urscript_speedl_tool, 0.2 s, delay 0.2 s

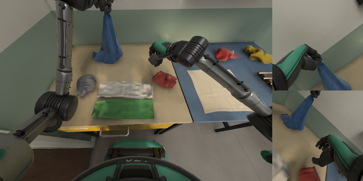R 90 305 376, -11 94 33, -28 -34 90, 42, tips 14 18 124, 21 75 125, 4 75 125, -13 76 122, -28 77 109. L -128 150 518, 9 79 60, -10 61 -79, 0, tips 15 -47 121, 25 -53 125, 4 -55 125, -13 -49 122, -28 -51 109. Base. Head 0 46. Camera 1208, 0 85 53, 100 0 0

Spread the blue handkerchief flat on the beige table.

speedl(in_tool([0.000, 0.000, 0.000, 0.00, 0.00, 0.00]), a=5) # right
rq_move(145) # right
set_thumb([0.000, 0.000, 0.000]) # right
set_index([0.000, 0.000, 0.000]) # right
set_middle([0.000, 0.000, 0.000]) # right
set_ring([0.000, 0.000, 0.000]) # right
set_little([0.000, 0.000, 0.000]) # right
speedl(in_tool([0.000, 0.000, 0.000, 0.00, 0.00, 0.00]), a=5) # left
rq_move(255) # left
set_thumb([0.000, 0.000, 0.000]) # left
set_index([0.000, 0.000, 0.000]) # left
set_middle([0.000, 0.000, 0.000]) # left
set_ring([0.000, 0.000, 0.000]) # left
set_little([0.000, 0.000, 0.000]) # left
set_base([0.000, 0.000, 0.00])
set_head([0.00, 0.00])
